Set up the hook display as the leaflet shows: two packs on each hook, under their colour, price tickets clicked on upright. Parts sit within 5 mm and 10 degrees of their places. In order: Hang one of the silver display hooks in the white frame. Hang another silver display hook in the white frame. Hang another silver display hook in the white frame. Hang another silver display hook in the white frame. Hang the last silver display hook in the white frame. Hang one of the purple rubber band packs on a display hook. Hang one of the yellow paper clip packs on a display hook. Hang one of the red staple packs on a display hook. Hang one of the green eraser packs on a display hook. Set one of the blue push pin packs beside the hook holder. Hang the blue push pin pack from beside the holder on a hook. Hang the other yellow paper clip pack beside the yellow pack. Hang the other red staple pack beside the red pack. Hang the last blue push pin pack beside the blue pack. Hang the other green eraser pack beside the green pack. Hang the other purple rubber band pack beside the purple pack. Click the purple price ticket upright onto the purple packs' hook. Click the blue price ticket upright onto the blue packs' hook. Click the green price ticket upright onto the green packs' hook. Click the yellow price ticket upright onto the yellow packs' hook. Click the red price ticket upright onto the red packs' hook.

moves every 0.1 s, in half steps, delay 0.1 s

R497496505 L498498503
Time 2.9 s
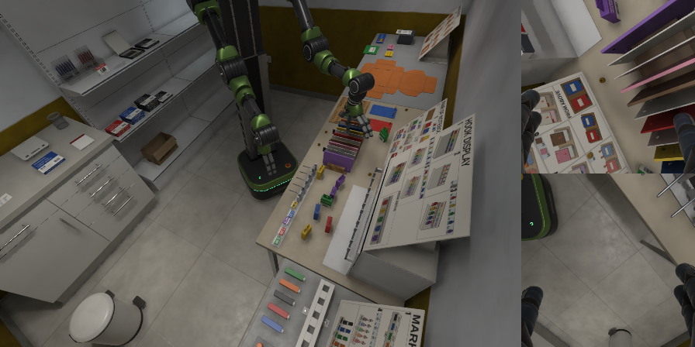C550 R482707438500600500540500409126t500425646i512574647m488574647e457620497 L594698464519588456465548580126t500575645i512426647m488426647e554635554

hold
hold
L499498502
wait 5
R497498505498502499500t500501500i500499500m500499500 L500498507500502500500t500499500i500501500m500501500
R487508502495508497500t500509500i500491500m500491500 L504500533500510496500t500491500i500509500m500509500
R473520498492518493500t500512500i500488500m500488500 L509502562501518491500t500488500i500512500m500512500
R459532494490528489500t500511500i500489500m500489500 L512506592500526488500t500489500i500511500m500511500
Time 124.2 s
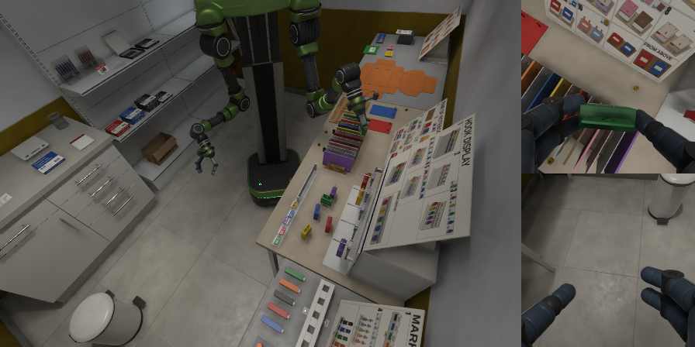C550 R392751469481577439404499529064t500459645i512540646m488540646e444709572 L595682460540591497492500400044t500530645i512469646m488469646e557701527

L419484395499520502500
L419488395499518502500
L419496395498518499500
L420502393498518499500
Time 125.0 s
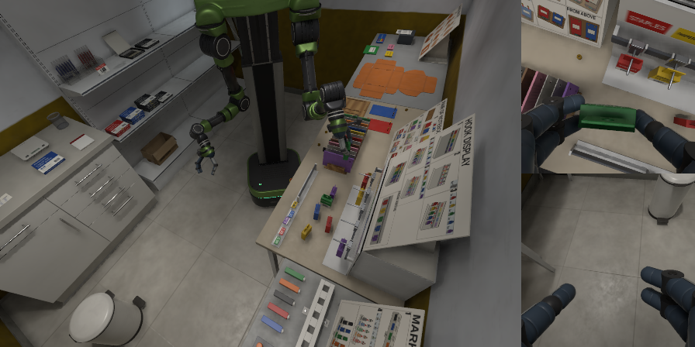C550 R392751469481577439404500529064t500459645i512540646m488540646e444709572 L568681423539591489471500404044t500530645i512469646m488469646e547691508

L439544393499520502500
L448556393499520502500
L460570396498518499500
L470580400497516501500
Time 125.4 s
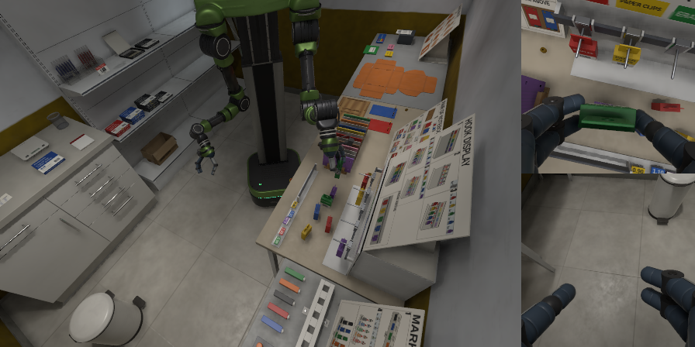C550 R392751469481577439404500529064t500459645i512540646m488540646e444709572 L557689404537592485460501408044t500530645i512469646m488469646e543686501

L480586401497516501500
L488588404497516501500
L504586416497514501500
L519578430
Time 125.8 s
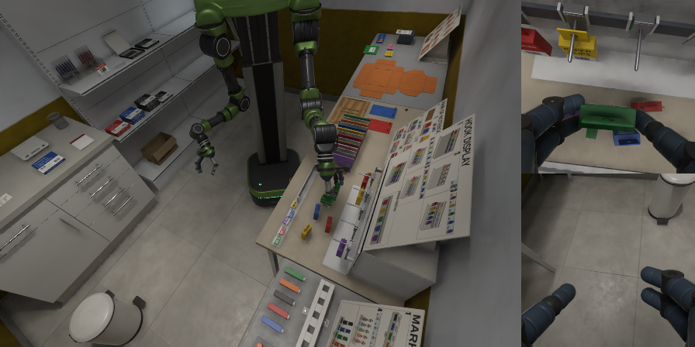C550 R392751469481577439404500529064t500459645i512540646m488540646e444709572 L553703387536592482452501412044t500530645i512469646m488469646e542680496

L533562450497506501500
L534546467
L526526483
L515512495
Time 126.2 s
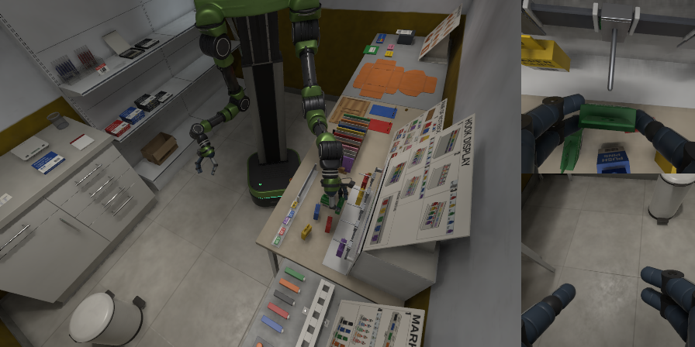C550 R392751469481577439404500529064t500459645i512540646m488540646e444709572 L557714378535592480449501414044t500530645i512469646m488469646e544674490

hold
hold
hold
L508498498
L516498493501498498500
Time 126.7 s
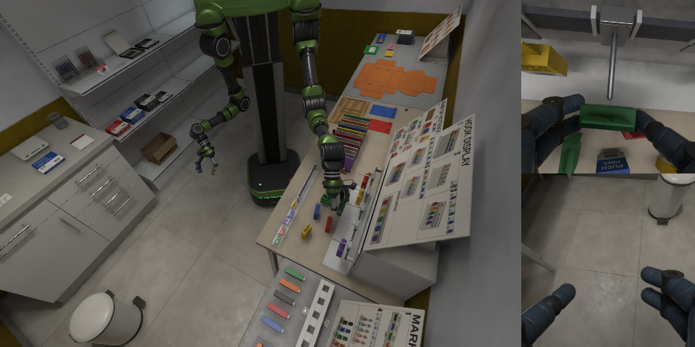C550 R392751469481577439404500529064t500459645i512540646m488540646e444709572 L558715377535591480449500414044t500530645i512469646m488469646e545673490

L522498490
L525498489503498499500
L526496488
L529496487
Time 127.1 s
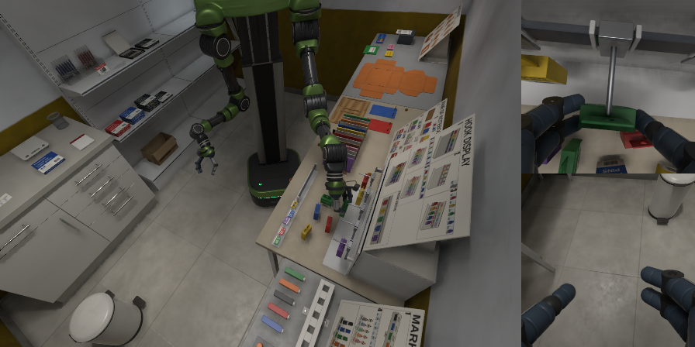C550 R392751469481577439404500529064t500459645i512540646m488540646e444709572 L561715376536591481450501413044t500530645i512469646m488469646e546671488

L531494484
L534496483
L530496485
L525500489
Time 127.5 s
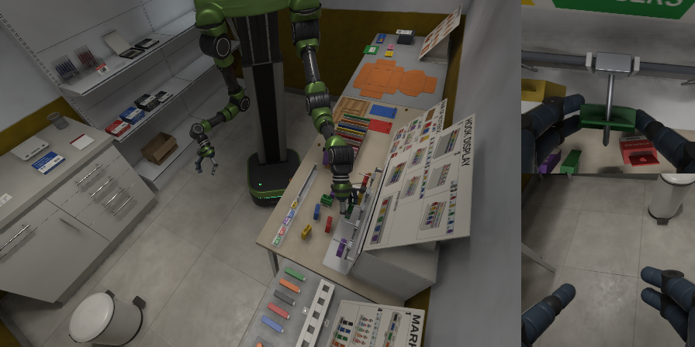C550 R392751469481577439404500529064t500459645i512540646m488540646e444709572 L567715373536592481450502413044t500530645i512469646m488469646e548665485

L515500495
hold
hold
hold
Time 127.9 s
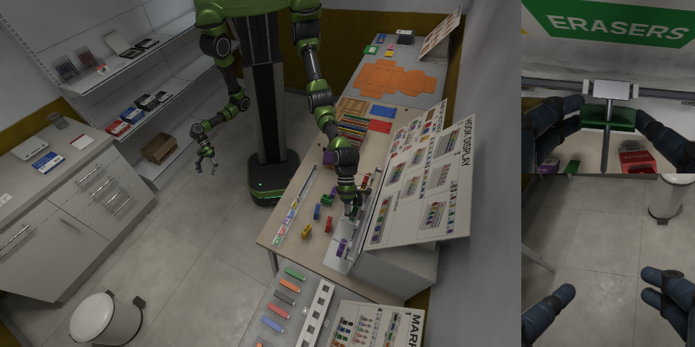C550 R392751469481577439404500529064t500459645i512540646m488540646e444709572 L570715371536592481450502413044t500530645i512469646m488469646e550662483

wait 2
Lt500493499i500507499m500507499
Lt500501500i500501500m500501500
Lt500501500i500498500m500498500
Lt500502500i500497500m500497500
Lt500503500i500496500m500496500
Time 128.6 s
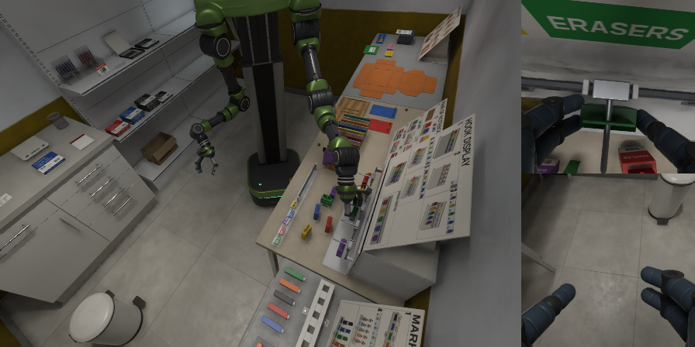C550 R392751469481577439404500529064t500459645i512540646m488540646e444709572 L570715371536592481450502413048t500533645i512468646m488468647e550662483

Lt500508500i500493500m500493500
hold
hold
hold
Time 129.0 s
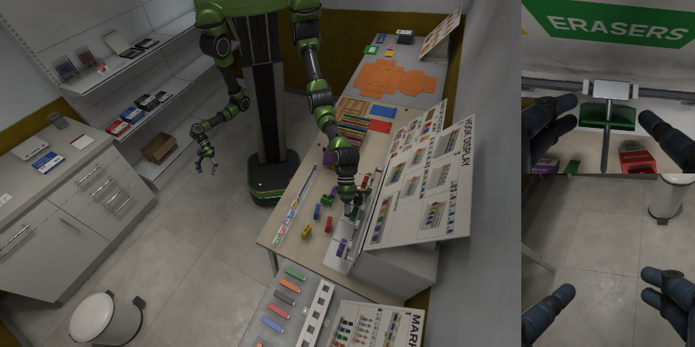C550 R392751469481577439404500529064t500459645i512540646m488540646e444709572 L570715371536592481450502413061t500539645i512461646m488461647e550662483

hold
L494494506
L486490512
L471484520
L458480526
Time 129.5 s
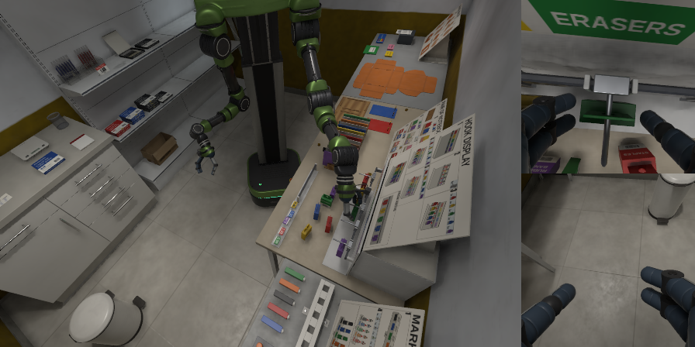C550 R392751469481577439404500529064t500459645i512540646m488540646e444709572 L569714371535592481450501413063t500541645i512460646m488460646e550663483

L445474532
L439472538
L440472536
L447476533
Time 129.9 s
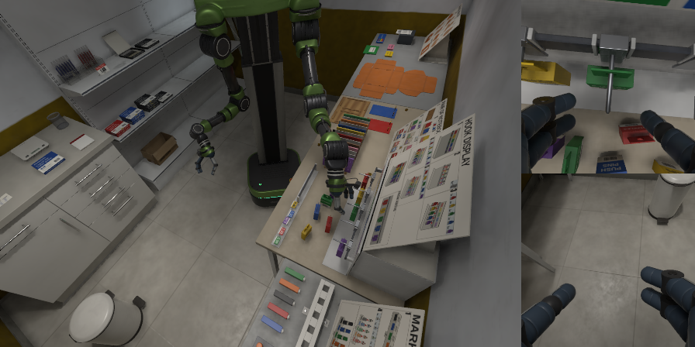C550 R392751469481577439404500529064t500459645i512540646m488540646e444709572 L560710377535592481450501413063t500541645i512460646m488460646e546670488

L462482524
hold
L494494506
hold
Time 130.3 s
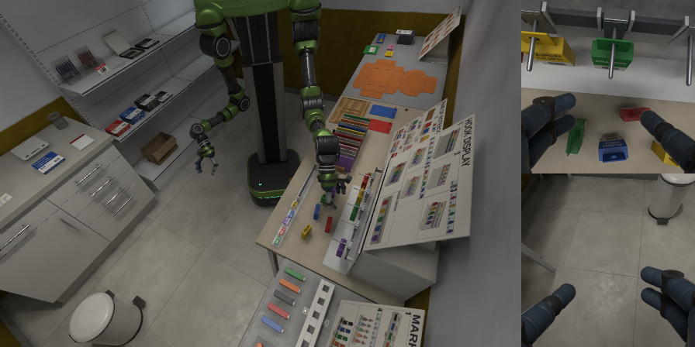C550 R392751469481577439404500529064t500459645i512540646m488540646e444709572 L554708380536592481450501413063t500541645i512460646m488460646e542675491

hold
L501498503
L503496507t500496500i500504500m500504500
L518484520499502497500t500488500i500512500m500512500
L540470538m500512500
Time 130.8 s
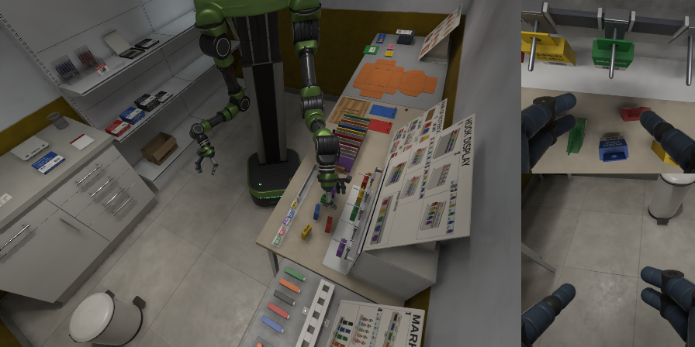C550 R392751469481577439404500529064t500459645i512540646m488540646e444709572 L554707380536592481450502413060t500539645i512462646m488462646e542674491

L562452559498504496500t500499500i500501500m500501500
L579442574497506498500t500494499i500505499m500505499
L587434581496506495500t500499500i500501500m500501500
L592430584496506495500t500492499i500507499m500507499
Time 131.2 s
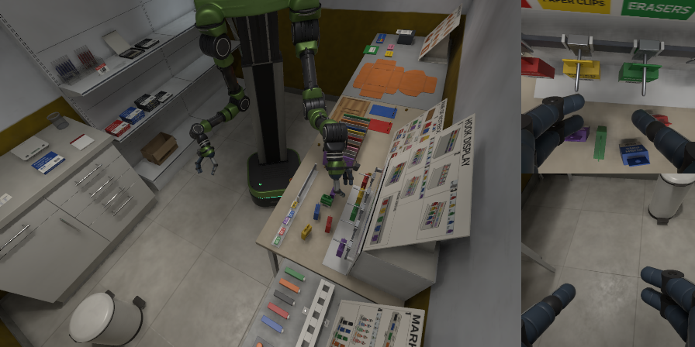C550 R392751469481577439404500529064t500459645i512540646m488540646e444709572 L564700390537591478448501415043t500530645i512470646m488470646e546680496

L591430585496506495500t500499501i500502501m500502501
L593432587496506495500t500497500i500502500m500503500
L594438588498506496500t500491498i500507499m500507499
L598442590498506496500t500498500i500502500m500502500
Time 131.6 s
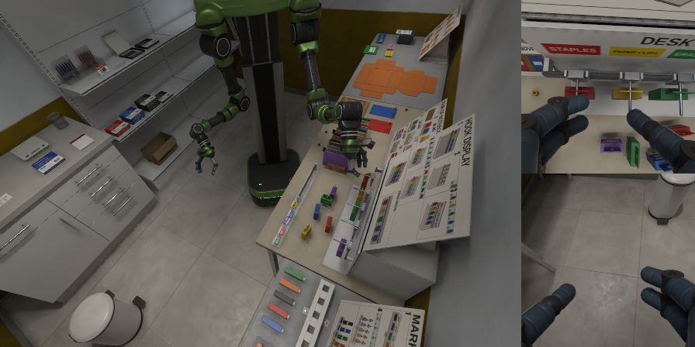C550 R392751469481577439404500529064t500459645i512540646m488540646e444709572 L579688403538589474444500417036t500527645i512473646m488474647e553686503

L600452593498508496500t500502501i500500501m500499500
L602462594496508495500i500497501
L603476596497506493500
L603486596497506493500
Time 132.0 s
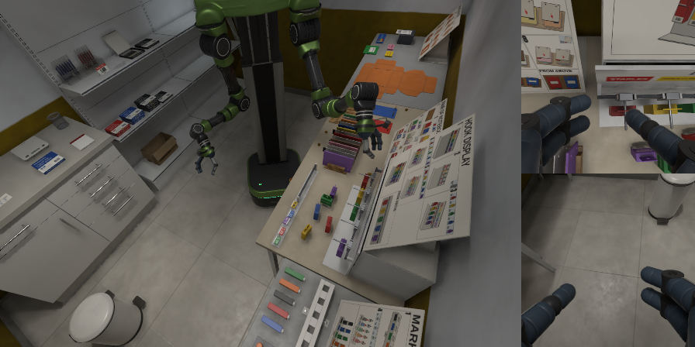C550 R392751469481577439404500529064t500459645i512540646m488540646e444709572 L596681419539587470441499420034t500526645i512475647m488475646e562689509

L603494596498506496500
L602498597498506496500
L604500598498506496500
L604500598496506495500
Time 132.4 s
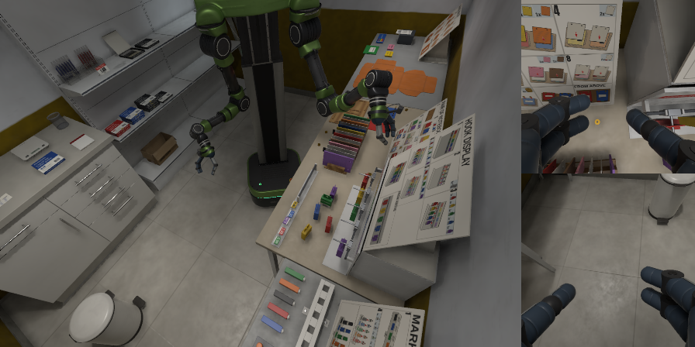C550 R392751469481577439404500529064t500459645i512540646m488540646e444709572 L614680434540585467438499422036t500527645i512474647m488474646e570693517

L604498598496506495500
L602498597496506495500
L603498596496508495500
L603498596496508495500
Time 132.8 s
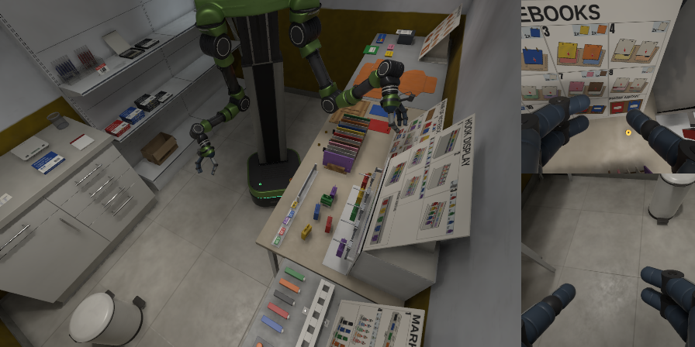C550 R392751469481577439404500529064t500459645i512540646m488540646e444709572 L632680450541583463435499424036t500527645i512474647m488474646e577695527

L602500597496506495500
L602498597496506495500
L602498597496506495500
L602498597496506495500
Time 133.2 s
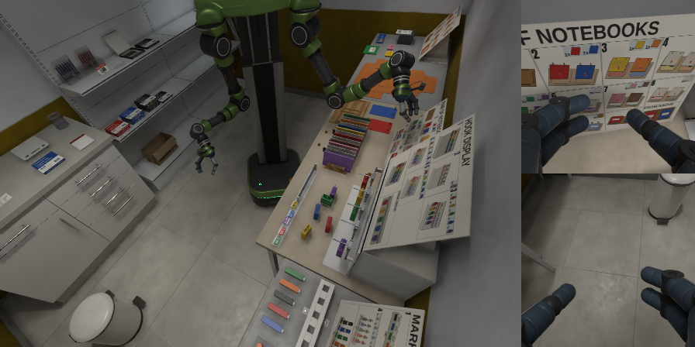C550 R392751469481577439404500529064t500459645i512540646m488540646e444709572 L650680466541581459431498427036t500527645i512474647m488474646e585694535

L602500597496506495500
L602498597496506495500
L602498597496506495500
L602498597496506495500
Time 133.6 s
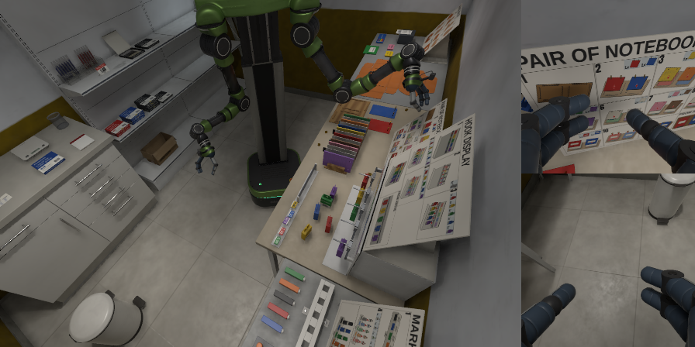C550 R392751469481577439404500529064t500459645i512540646m488540646e444709572 L668680482542579455429498430036t500527645i512474647m488474646e594691543

L602498597498506496500
L602498597496506495500
L601502596496506495500
L597510594497506493500
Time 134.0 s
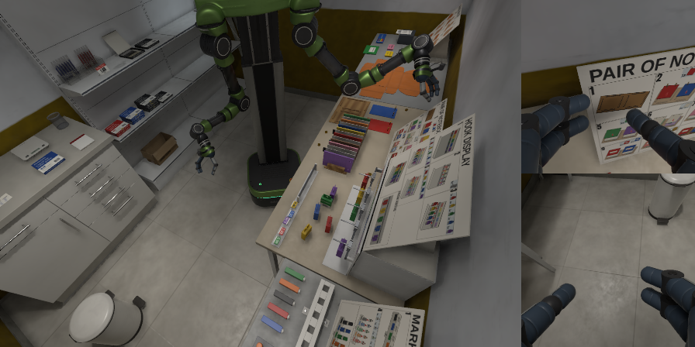C550 R392751469481577439404500529064t500459645i512540646m488540646e444709572 L686680498542577452426498433036t500527645i512474647m488474646e604686551

L588532586497508493500
L575558573497508493500
L552586553496508495500
L531602533496506495500
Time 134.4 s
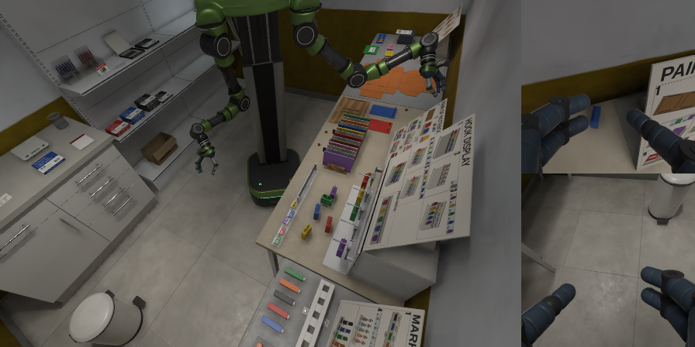C550 R392751469481577439404500529064t500459645i512540646m488540646e443709572 L701687511541575448422499437036t500527645i512474647m488474646e612679558

L514612516496506495500
L503614507496506495500
L498610503496504495500
L496604502498504496500
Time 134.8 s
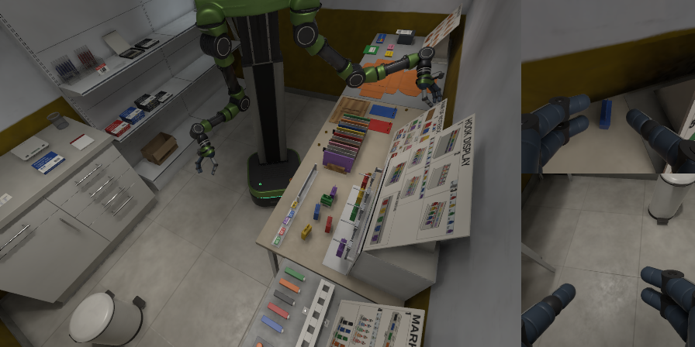C550 R392751469481577439404500529064t500459645i512540646m488540646e443709572 L704705514541572444420499440036t500527645i512474647m488474646e611680561

L496586502498504496500
L499564502
L498538503
hold
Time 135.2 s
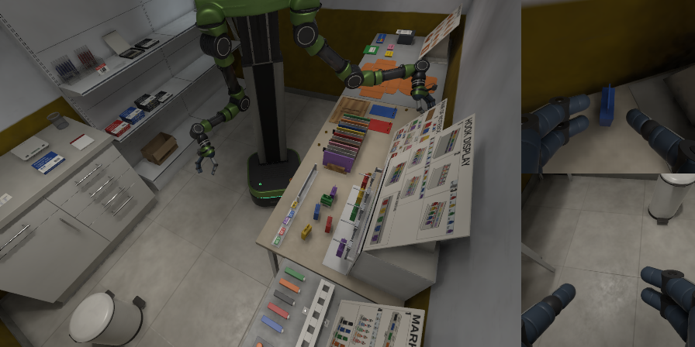C550 R392751469481577439404499529064t500459645i512540646m488540646e443709572 L704720514541571442419500442036t500527645i512474647m488474646e609682561

hold
L497498501
hold
hold
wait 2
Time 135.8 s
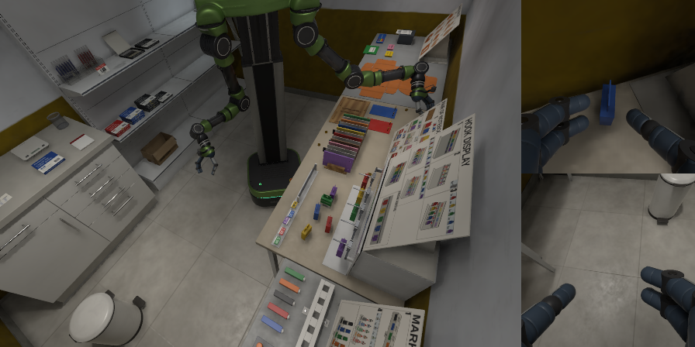C550 R392751469481577439404499529064t500459645i512540646m488540646e443709572 L704721514541571443419500442036t500527645i512474647m488474646e609682561

L497496501
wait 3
L504522493
L510548483
L517566473
L521566469
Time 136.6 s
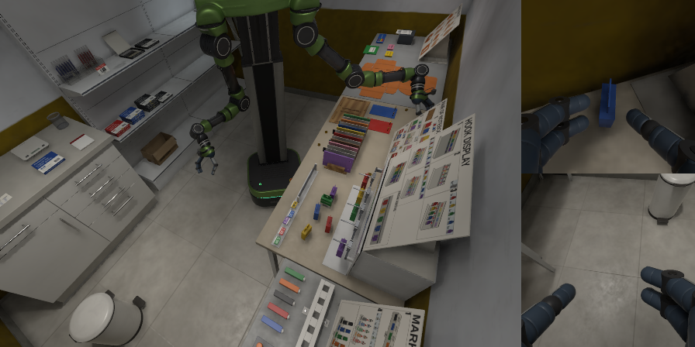C550 R392751469481577439404500529064t500459645i512540646m488540646e443709572 L705726512541571442419500442036t500527645i512474647m488474646e610681561

L518554471501500498500
L515538479
L507518488
L503506495
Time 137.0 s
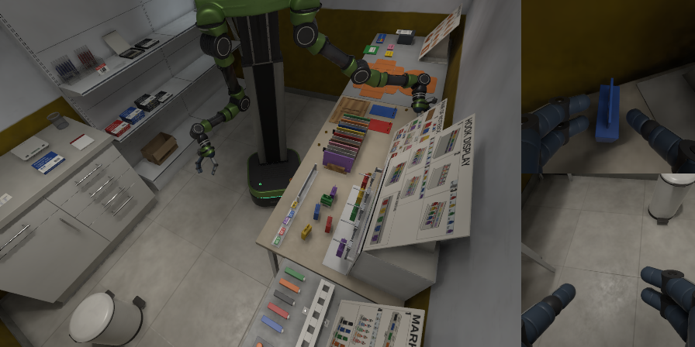C550 R392751469481577439404499529064t500459645i512540646m488540646e443709572 L709735507541571442419500442036t500527645i512474647m488474646e616674558

hold
hold
L497496501
hold
hold
